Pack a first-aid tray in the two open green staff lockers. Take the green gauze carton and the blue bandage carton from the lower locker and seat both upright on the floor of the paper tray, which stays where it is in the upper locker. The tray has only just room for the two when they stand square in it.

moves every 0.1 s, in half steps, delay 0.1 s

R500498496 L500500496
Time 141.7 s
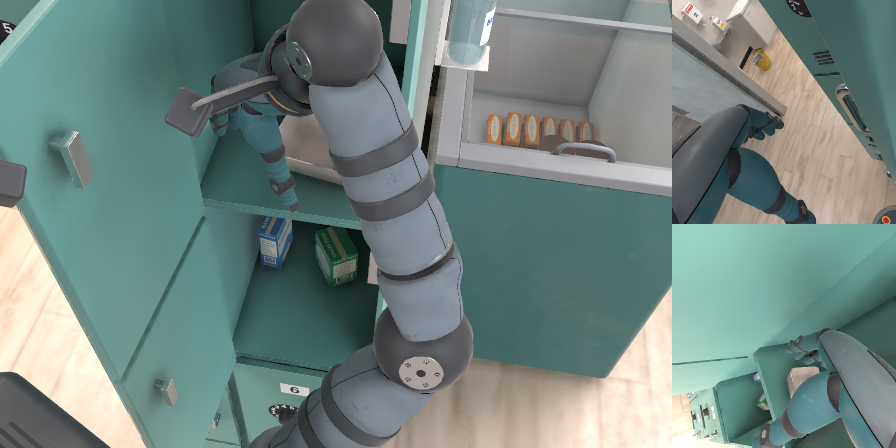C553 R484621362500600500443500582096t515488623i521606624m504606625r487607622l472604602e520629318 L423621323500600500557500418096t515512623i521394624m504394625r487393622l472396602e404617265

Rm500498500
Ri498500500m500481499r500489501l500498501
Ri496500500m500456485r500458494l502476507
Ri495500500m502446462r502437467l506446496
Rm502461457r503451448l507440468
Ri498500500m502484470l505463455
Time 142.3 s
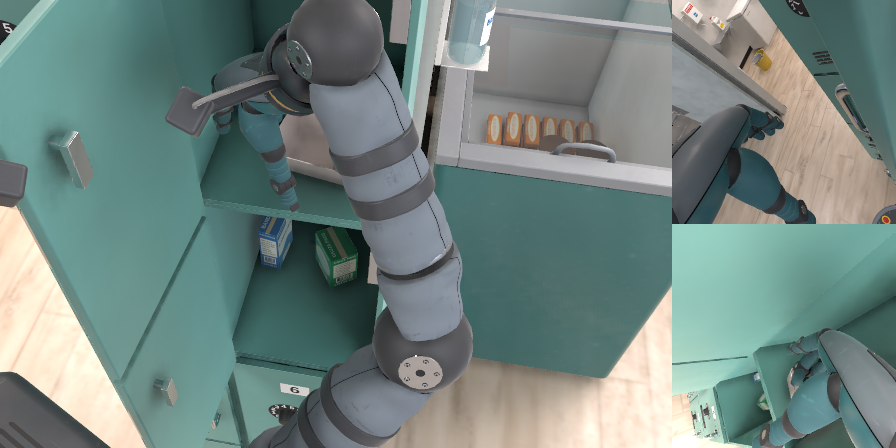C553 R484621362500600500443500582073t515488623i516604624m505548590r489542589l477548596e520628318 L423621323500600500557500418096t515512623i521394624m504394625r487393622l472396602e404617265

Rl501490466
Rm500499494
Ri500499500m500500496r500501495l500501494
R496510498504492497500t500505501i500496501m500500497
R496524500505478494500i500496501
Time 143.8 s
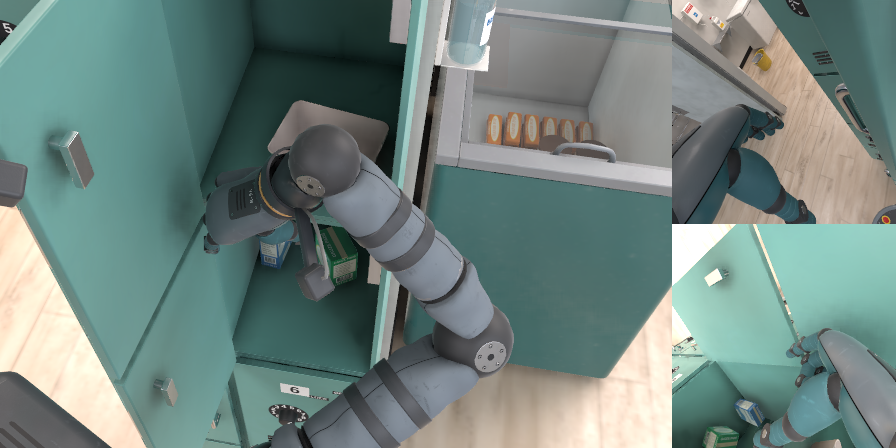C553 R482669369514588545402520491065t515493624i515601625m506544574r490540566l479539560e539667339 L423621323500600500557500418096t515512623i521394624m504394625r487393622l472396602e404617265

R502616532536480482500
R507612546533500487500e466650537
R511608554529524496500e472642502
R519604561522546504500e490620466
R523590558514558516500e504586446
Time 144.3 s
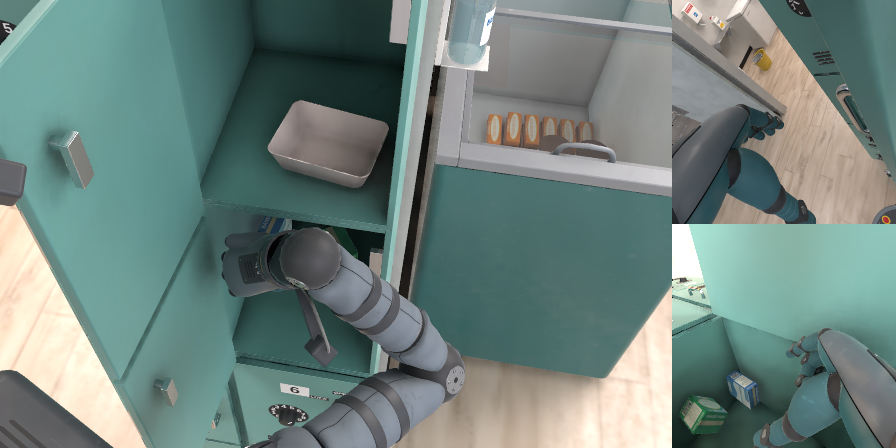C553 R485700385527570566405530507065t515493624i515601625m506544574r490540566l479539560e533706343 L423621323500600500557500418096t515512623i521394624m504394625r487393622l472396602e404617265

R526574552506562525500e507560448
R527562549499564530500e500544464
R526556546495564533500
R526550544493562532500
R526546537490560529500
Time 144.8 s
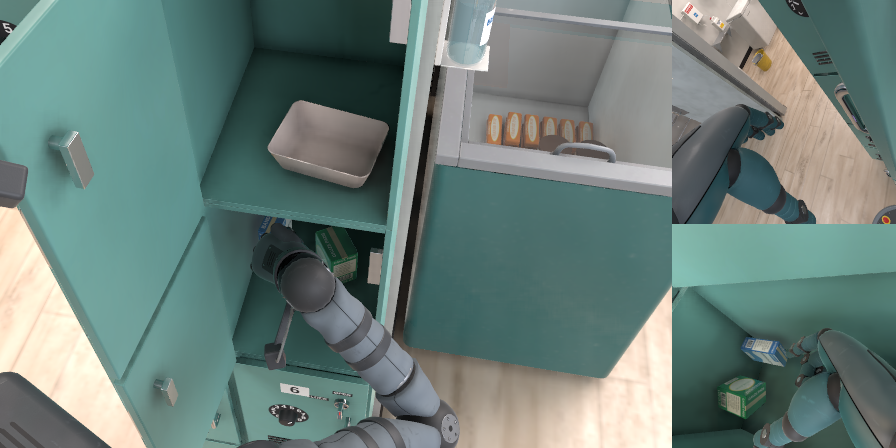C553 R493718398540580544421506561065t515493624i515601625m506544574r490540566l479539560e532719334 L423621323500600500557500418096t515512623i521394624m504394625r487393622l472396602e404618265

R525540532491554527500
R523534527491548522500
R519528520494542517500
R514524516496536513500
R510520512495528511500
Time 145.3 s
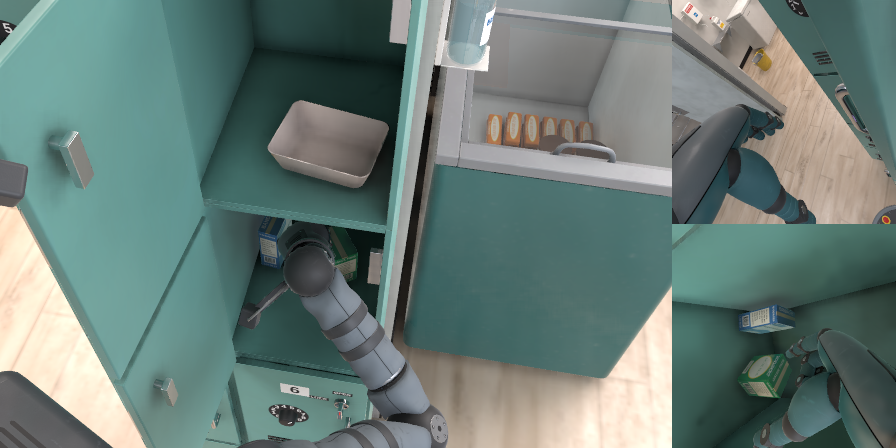C553 R498728404537590520454499589065t515493624i515601625m506544574r490540566l479539560e529722335 L423621323500600500557500418096t515512623i521394624m504394625r487393622l472396602e404617265

R509514509496520509500
R505506504497512505500
hold
hold
R502500496
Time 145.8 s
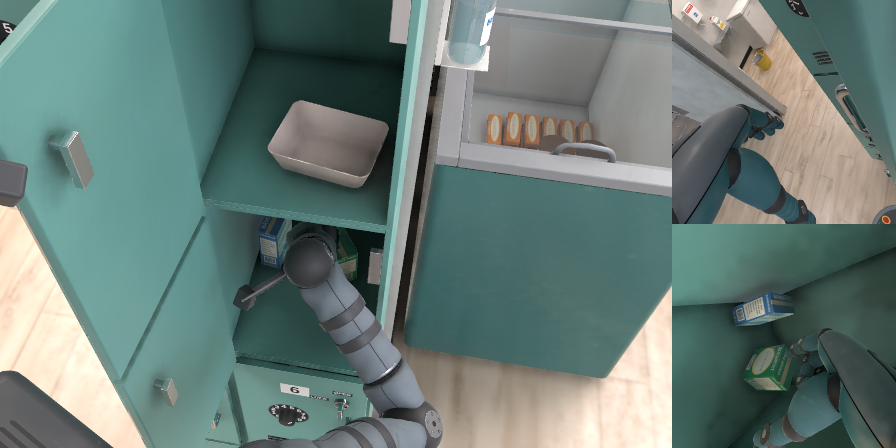C553 R500730406535593514463500593065t515493624i515601625m506544574r490540566l479539560e529722336 L423621323500600500557500418096t515512623i521394624m504394625r487393622l472396602e404617265

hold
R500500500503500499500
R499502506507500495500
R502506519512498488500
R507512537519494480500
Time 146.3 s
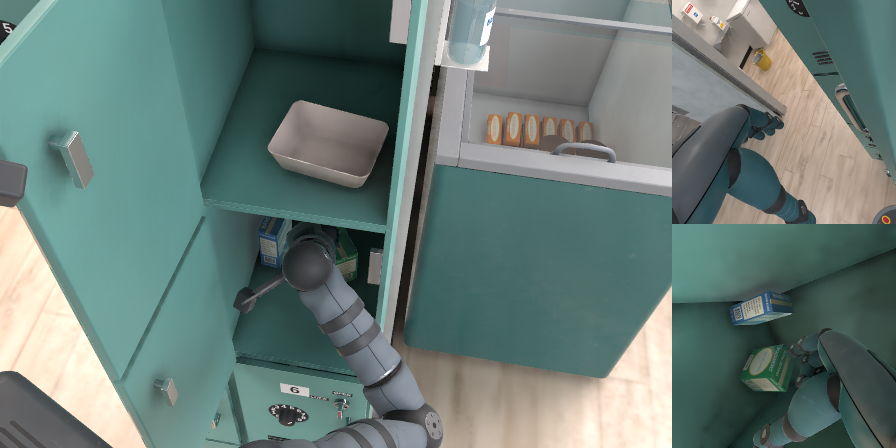C553 R500731408539590519463497593065t515493624i515601625m506544574r490540566l479539560e529722336 L423621323500600500557500418096t515512623i521394624m504394625r487393622l472396602e404617265

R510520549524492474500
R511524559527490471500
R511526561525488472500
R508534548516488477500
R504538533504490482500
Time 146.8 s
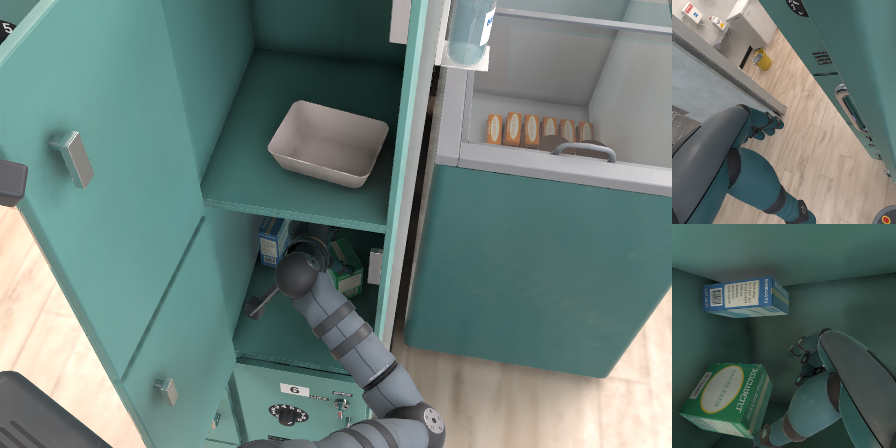C553 R504738424557572539452490587065t515493624i515601625m506544574r490540566l479539560e529722335 L423621323500600500557500418096t515512623i521394624m504394625r487393622l472396602e404617265

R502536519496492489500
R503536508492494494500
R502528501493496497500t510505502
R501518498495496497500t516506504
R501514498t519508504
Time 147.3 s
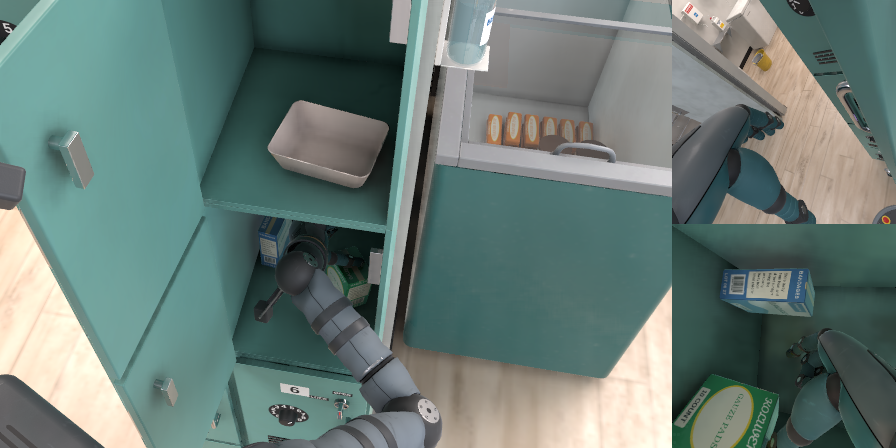C553 R505743428562568539447500585069t503488621i515601625m506544574r490540566l479539560e529720338 L423621323500600500557500418096t515512623i521394624m504394625r487393622l472396602e404618265

Rt521509504
Rt523510504
Rt524511504
R499512497t525511504
R500498496499500506500t526512504
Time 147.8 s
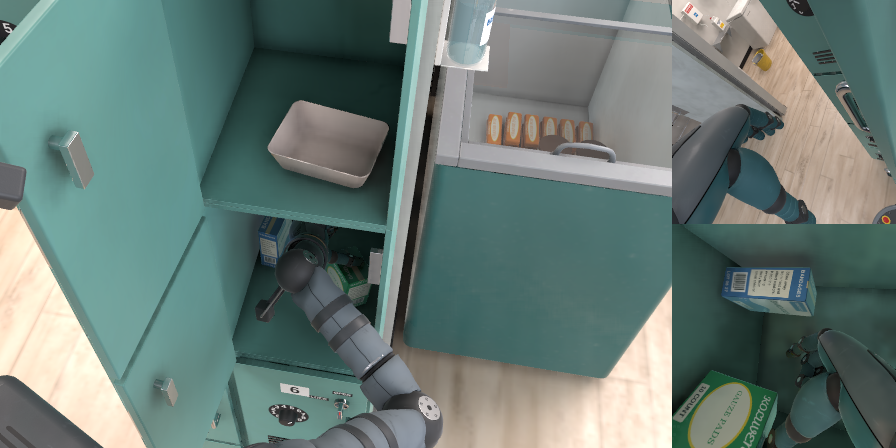C553 R505742428562568539447501585068t507489623i515601625m506544574r490540566l479539560e529720338 L423621323500600500557500418096t515512623i521394624m504394625r487393622l472396602e404618265

R501480489497502510500t527513503
R508470479496502513500
R514470467496502513500
R515480456
R514492453t495497500
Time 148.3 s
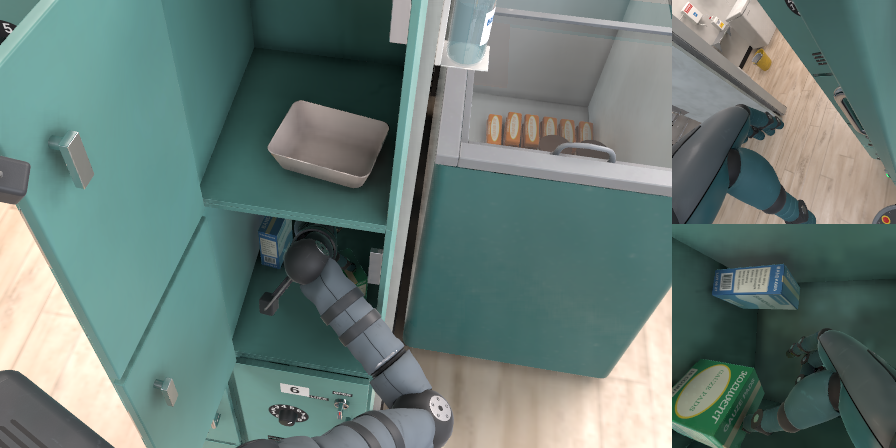C553 R508736421557574535448500585056t534502626i515601625m506544574r490540566l479539560e532718335 L423621324500600500557500418096t515512623i521394624m504394625r487393622l472396602e404618265

R512500461t486492499
R511504472t485492499
R507504486t489495499
hold
hold
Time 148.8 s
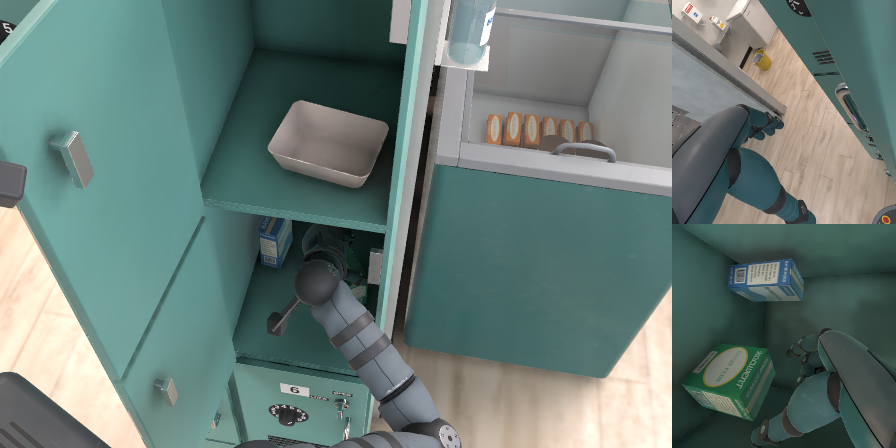C553 R510736416557574535448500585064t516493625i515601625m506544574r490540566l479539560e534721330 L423621323500600500557500418096t515512623i521394624m504394625r487393622l472396602e404618265

hold
Rt499500500 L498500495
hold
R498496495
hold
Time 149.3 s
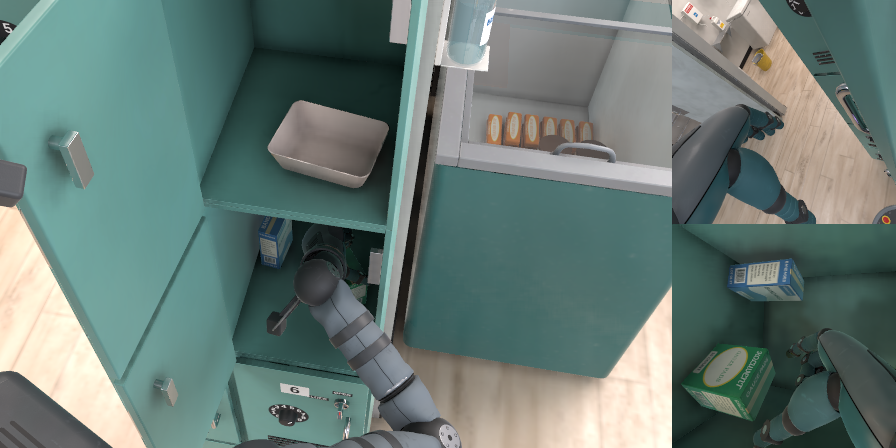C553 R510736415557574535448500585064t515493625i515601625m506544574r490540566l479539560e534721330 L423621323500600500557500418096t515512623i521394624m504394625r487393622l472396602e404617265

R498498495
hold
hold
R497500496
R485502490499490497500
R471508482496480494500
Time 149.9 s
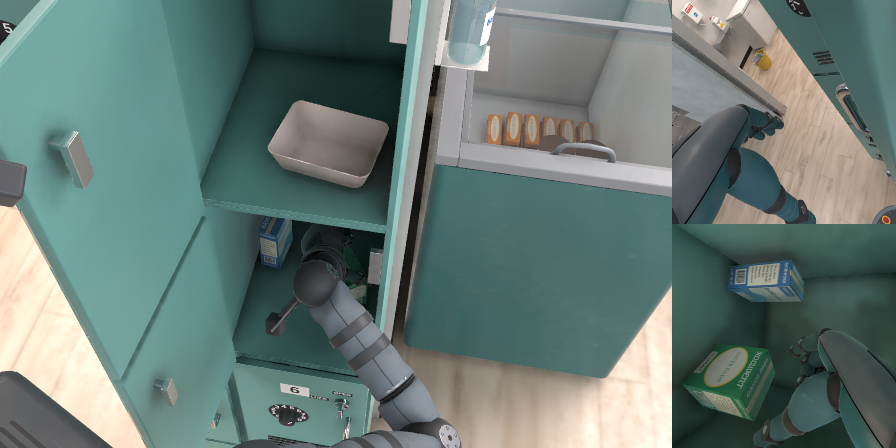C553 R509736415557574536447500585064t515493625i515601625m506544574r490540566l479539560e534721329 L423621323500600500557500418096t515512623i521394624m504394625r487393622l472396602e404618265

R464516469492478494500
R466524466489482499500
R486528482492494507500
R510528503497508512500
R523516513502514510500
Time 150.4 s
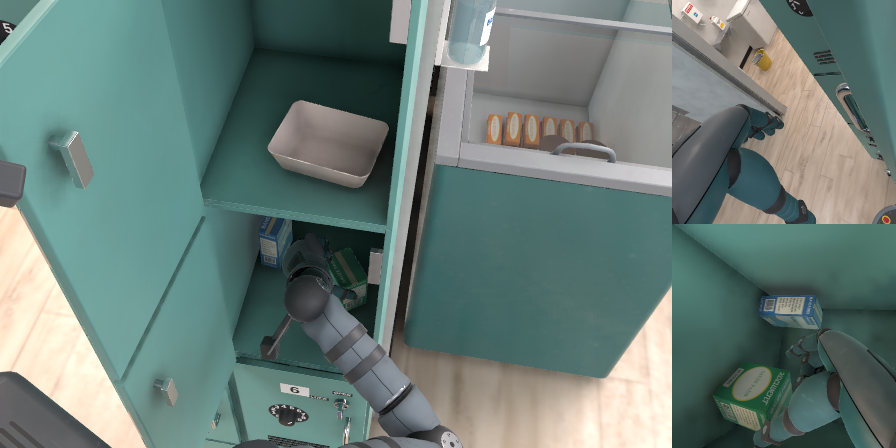C553 R502742410552577538437505577064t515493625i515601625m506544574r490540566l479539560e534723326 L423621323500600500557500418096t515512623i521394624m504394625r487393622l472396602e404618265

R523504516504512506500
R521498512505510504500
R516498508503508504500
R509498504
R503498499502502501500
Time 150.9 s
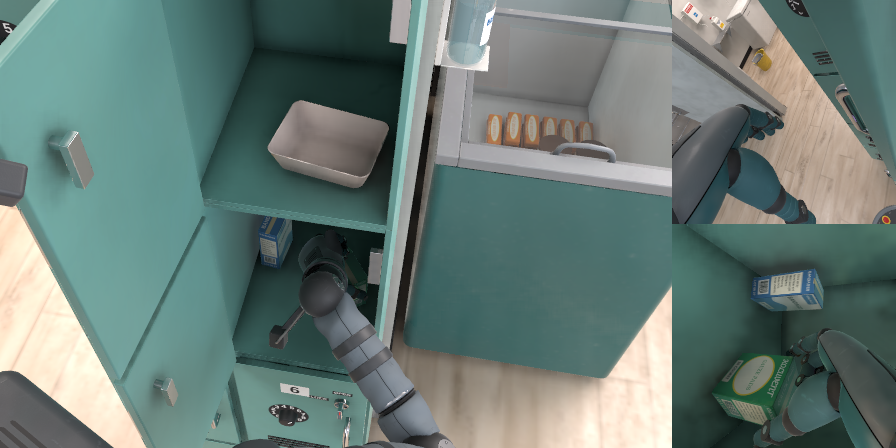C553 R508744414551579534444500583064t515493625i515601625m506544574r490540566l479539560e533724326 L423621323500600500557500418096t515512623i521394624m504394625r487393622l472396602e404618265

hold
hold
Rt500501500i500495501
Rt500504500i500493501
hold
Rt500503500i500497500
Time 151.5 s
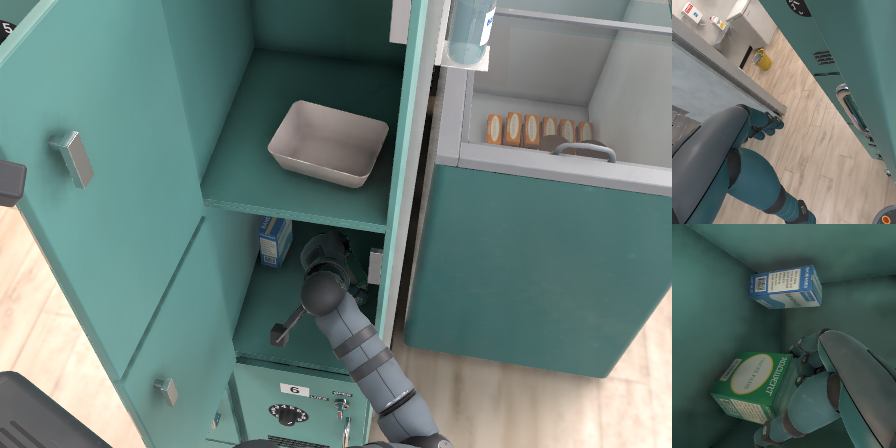C553 R508744414551579534445500583058t515496625i515595626m506544574r490540566l479539560e533724326 L423621323500600500557500418096t515512623i521394624m504394625r487393622l472396602e404618265

Rt500503500i500497500
Rt500503500
Rt500503500i500497500
Rt500503500
Rt500503500i500497500
hold
Rt500503500i500497500
hold
Rt500503500i500497500
Rt500501500i500499500
Rt500505500i500495500m500500498r500500498l500501498
Rt500510500i500490500m500500497r500500497l501500497
Rm500500497r500500497l501501497
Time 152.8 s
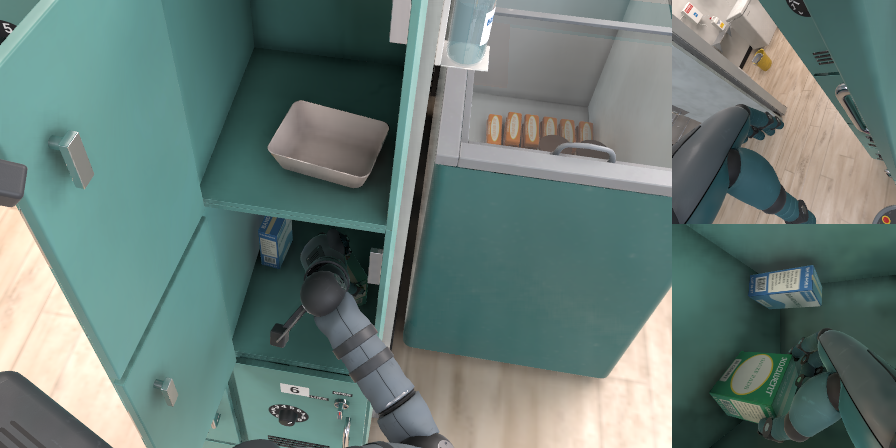C553 R508744414551579534445500583045t515505625i515587626m506544573r490540564l479539558e533724326 L423621323500600500557500418096t515512623i521394624m504394625r487393622l472396602e404618265

Rt500511500i500489500m500500497r500500497l501501497
Rt500512500m500500497r500500497
Rm500500497r500500497l500500498
Rm500500497r500500497l500500498
Rm500500497l500500498
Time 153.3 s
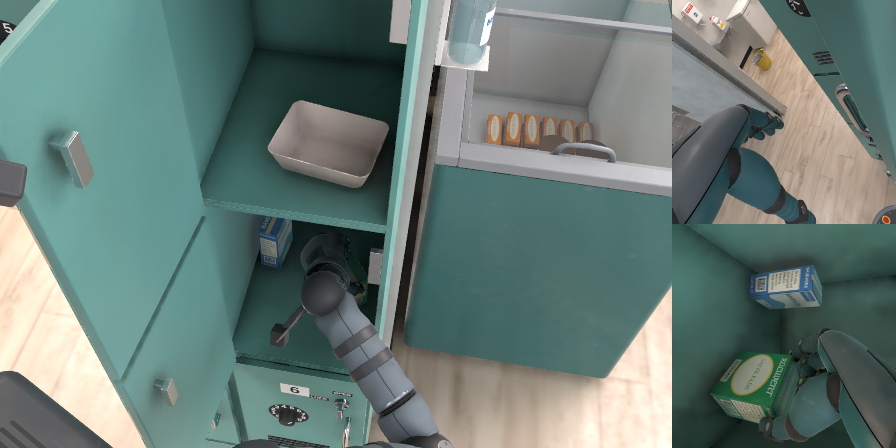C553 R508744414551579534445500583044t515506625i515586626m506544568r490540560l479540554e533724326 L423621323500600500557500418096t515512623i521394624m504394625r487393622l472396602e404618265

R497490492500502500500m500500497r500501497l500501498
R492480485500504500500
R486478473501508498500m500501497l500501498
R482482460500514500500r499501499e499498502
R477488451500516500500
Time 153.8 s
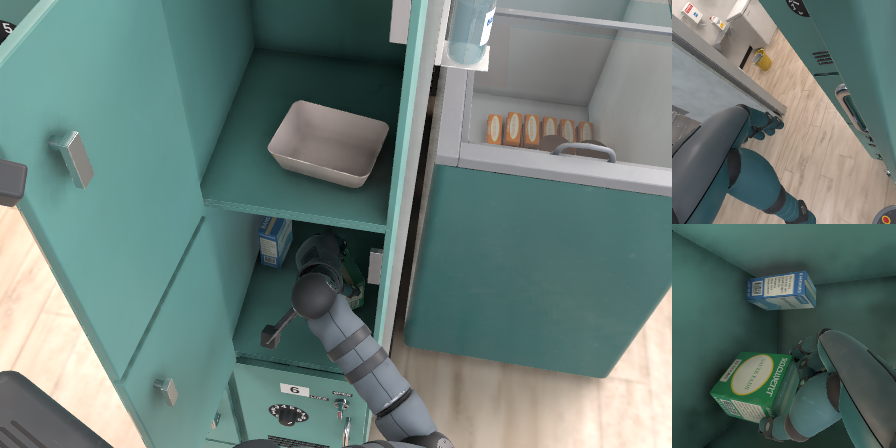C553 R505740409553579531450499587045t515506625i515586626m506545563r490541557l478541551e533724326 L423621323500600500557500418096t515512623i521394624m504394625r487393622l472396602e404617265

R476494448500516500500
R478500454500516500500r500501499
R482506460500514500500
R484510468500512500500
R488512474498508499500
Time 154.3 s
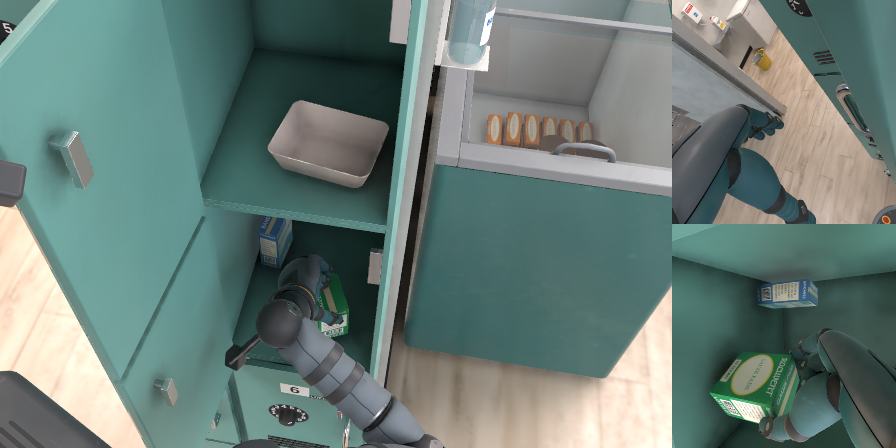C553 R500741397557578524463499593045t515506625i515586626m506545563r490543556l478541551e530727326 L423621323500600500557500418096t515512623i521394624m504394625r487393622l472396602e404617265

R493512483498504499500
R496512489500502500500
R498508495500502500500
hold
R499498497
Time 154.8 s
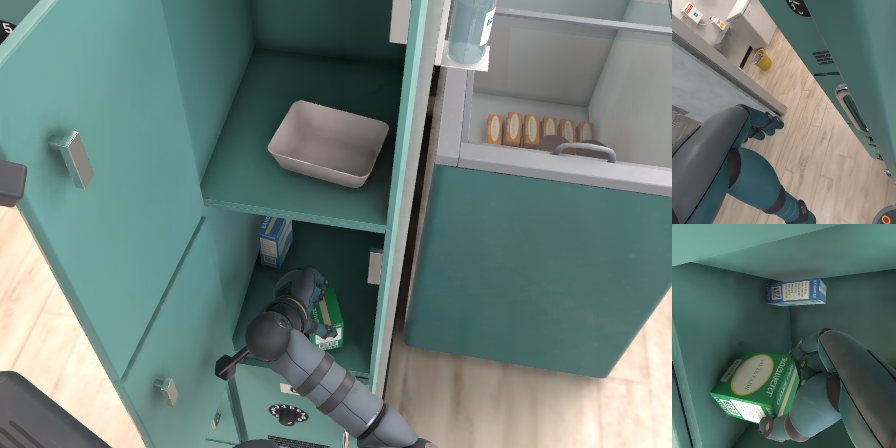C553 R499744395558578522465500594045t515506625i515586626m506545563r490543556l478541551e530728325 L423621323500600500557500418096t515512623i521394624m504394625r487393622l472396602e404617265

hold
Rt501508500i501492500
Rt500503500i500497500
Rt500499500i500501500
Rt500499500i500501500
Rt500498500i500502500
Rt500498500i500502500
Rt500494500i500507500m500500502r500499501l500499501
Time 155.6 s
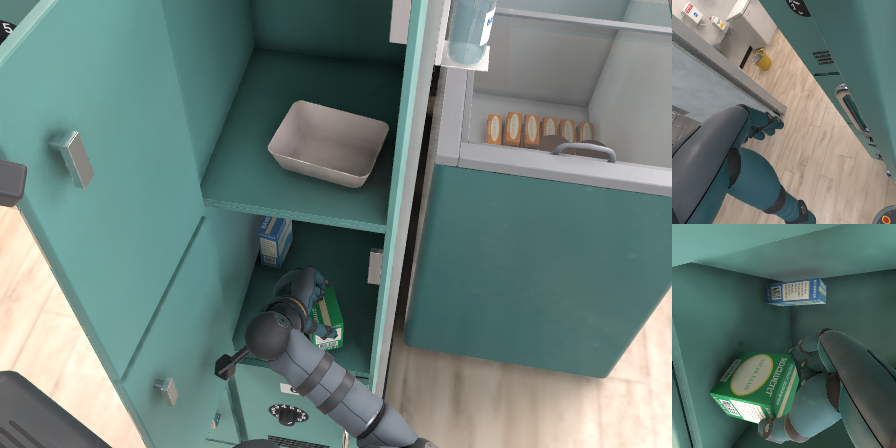C553 R499744395558578522465500594048t515503625i515589626m506545563r490543556l478541551e530728325 L423621323500600500557500418096t515512623i521394624m504394625r487393622l472396602e404617265

Rt500493500i500509500m500499506r500497503l501498503
Rt500494500m500498507r500498506l500498505
Rm500499507
Ri500501500m500500505r500500503l500500502
Rr500500502l500501503
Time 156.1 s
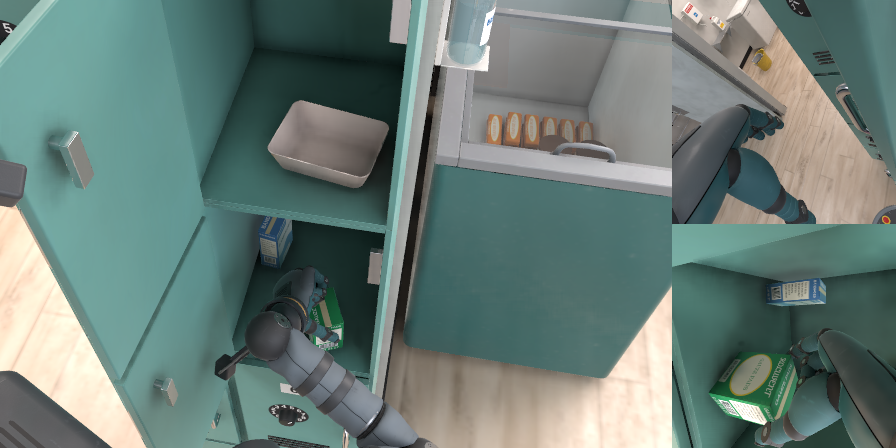C553 R499744395558578522465500594060t515495625i515598626m506543571r490540562l478539556e530728325 L423621323500600500557500418096t515512623i521394624m504394625r487393622l472396602e404617265

Rm500500502r500500502
Rr500500502l501500502
Rm500500501r500500502l501500501
R499498497501498498500t500502500i500498500r500500502l501499502
R499490497501490494500t500501500i500499500l500499501
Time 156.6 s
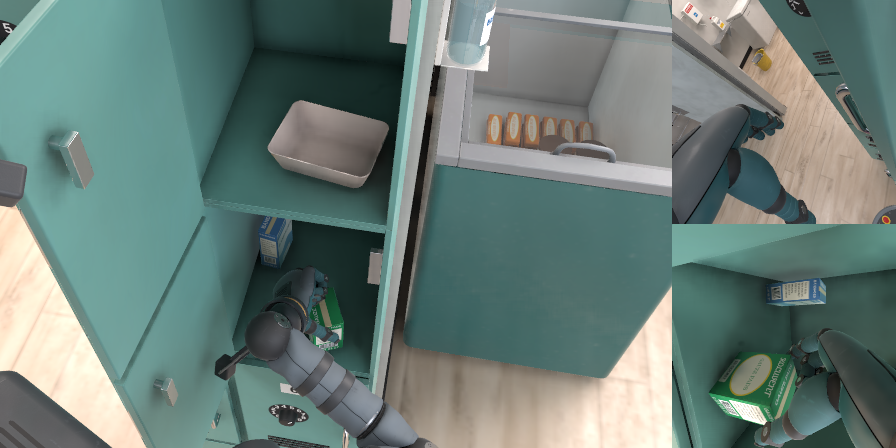C553 R499744395558578522465500594060t515496625i515598626m506543574r490540565l479539559e530728325 L423621323500600500557500418096t515512623i521394624m504394625r487393622l472396602e404617265

R500482500500480487500t500506501i500494501m500500499r500500499l500500499
R497476501499470479500t500502500i500498500m500501500r500500501l501500500
R496476500499462475500t500502500i500498500m500500499r500501500l501500500
R495480502498452472500t500498499i500502499m500500501r500500501l500500501
R492486503495444473500t500500499i500500499
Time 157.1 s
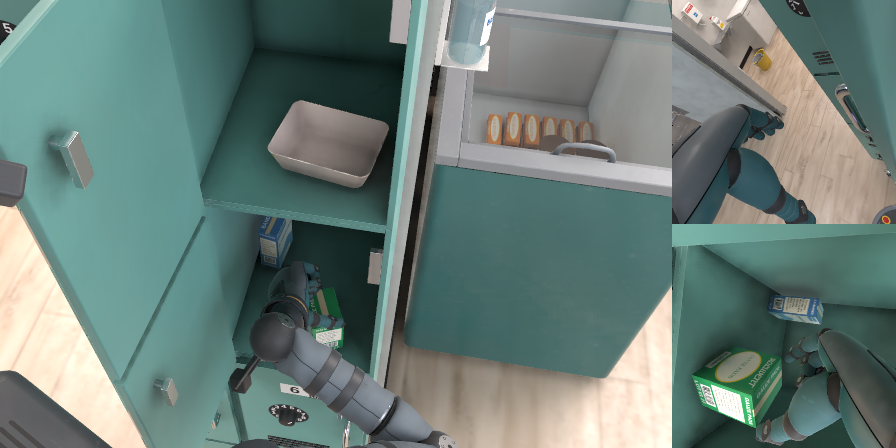C553 R498738397563566541438511578055t515499625i515594626m506544574r490540566l479539559e536720324 L423621323500600500557500418096t515512623i521394624m504394625r487393622l472396602e404617265

R492496503493440477500t500506501i500495501m500500499r500500499l500500499
R496508500493436479500t500501500i500500499m501500500r500501500l501500500
R502516492494434484500t500499500i500501500m500500501r500500501l501500500
R506518487499436488500m500500501r500500501l500500501
R510518485506440496500i500501500e511500427
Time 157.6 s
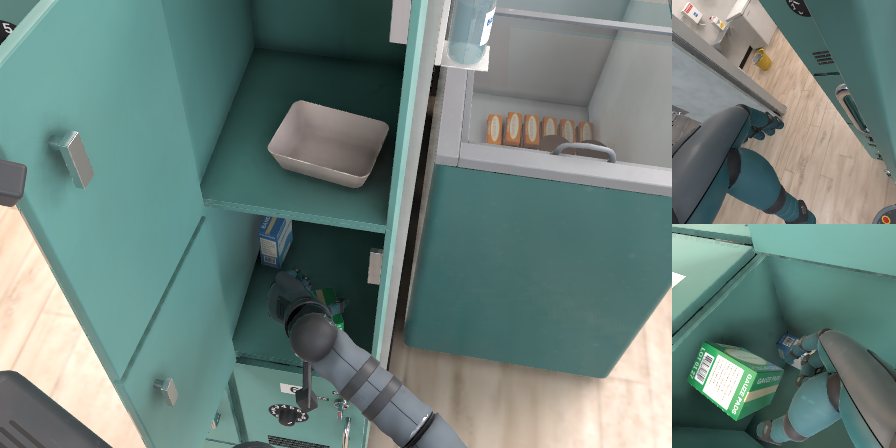C553 R497740397540559570408528528054t515500625i515594626m506544575r490540566l479539560e544713312 L423621323500600500557500418096t515512623i521394624m504394625r487393622l472396602e404617265

R511516481510446503500e496520425
R514512480515454510500e486528429
R516510481518464518500e477532438
R514508485514474522500e472538453
R511504487510484525500e472534471
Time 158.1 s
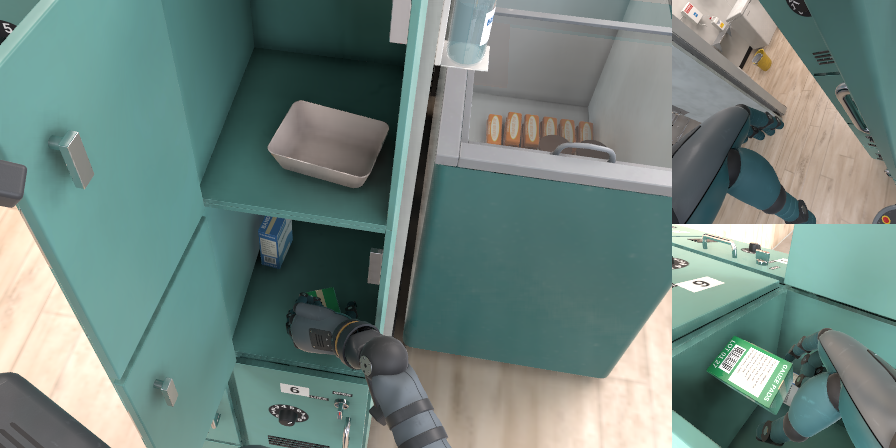C553 R500744393503551586401515494055t515499625i515594625m506544575r490540566l479539560e539721293 L423621323500600500557500418096t515512623i521394624m504394625r487393622l472396602e404617265

R504504491503490521500
R501504494499496515500
R498502495498498508500
hold
R499498497500500500500
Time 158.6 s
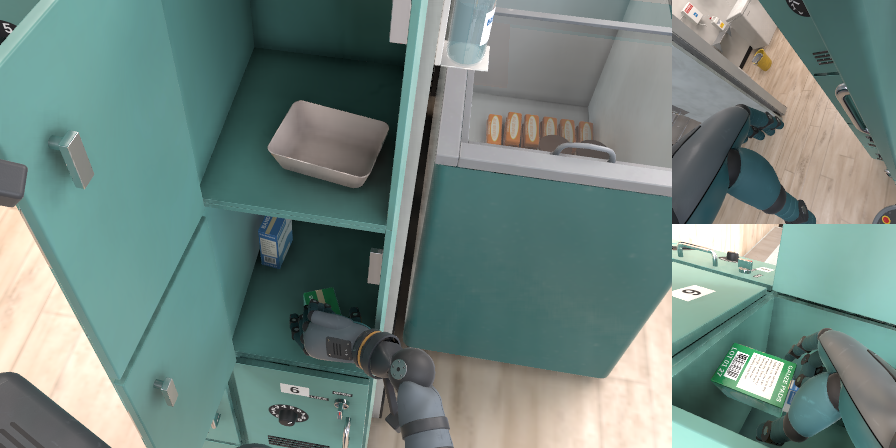C553 R500744392492550586401503490055t515499625i515594625m506544575r490540566l479539560e536725291 L423621323500600500557500418096t515512623i521394624m504394625r487393622l472396602e404617265

hold
Rt500501500i500498500
Rt500504500i500495500
Ri500495500
Rt500504500i500495500
Rt500504500i500495500
Rt500504500i500495500
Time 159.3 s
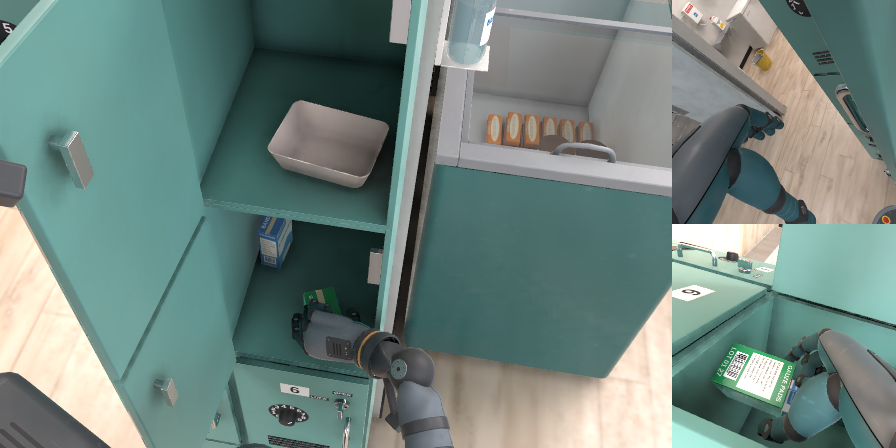C553 R500744392492550586401503490046t515505625i515587625m506544575r490540566l479539560e536725291 L423621323500600500557500418096t515512623i521394624m504394625r487393622l472396602e404617265

Rt500504500i500495500
Rt500503500i500495500
Rt500503500i500495500
Rt500503500i500495500
Rt500503500i500495500
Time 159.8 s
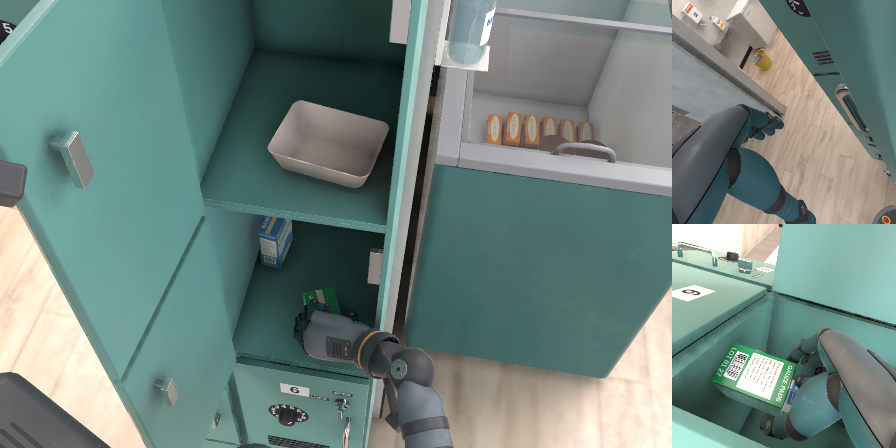C553 R500744392492550586401503490037t515510625i515579625m506544575r490540566l479539560e536725291 L423621323500600500557500418096t515512623i521394624m504394625r487393622l472396602e404617265

Rt500503500i500495500
Rt500504500i500495500
Rt500504500i500495500
Rt500502500i500497500l500500499
Rt501506499i501493499m500500498r500500498l500500498
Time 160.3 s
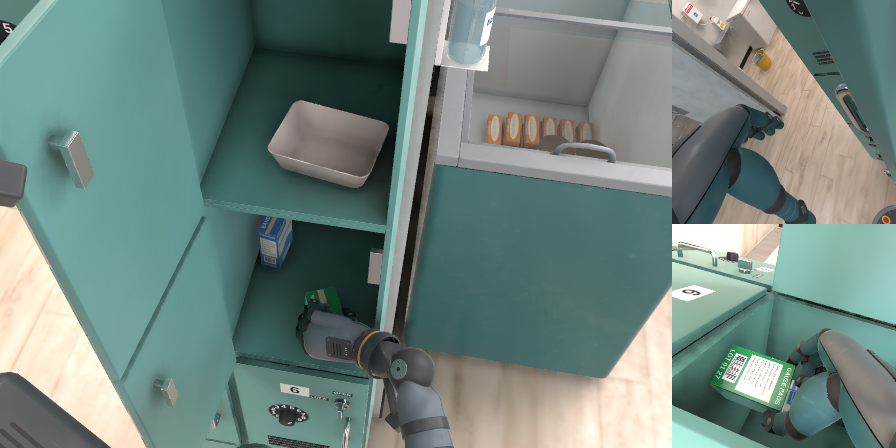C553 R500744392492550586401503490032t515512625i515575626m506544575r490540566l479539560e536725291 L423621323500600500557500418096t515512623i521394624m504394625r487393622l472396602e404617265

Rt500511499i501489498m500500497r500500497l501500497
Rm500500497r500500497
Rt500513499i501487498m500500497r500500497l501501497
Rm500500497r500500497
Rm500500497r500500497l500500498
Rm500500497r500500497l500500498
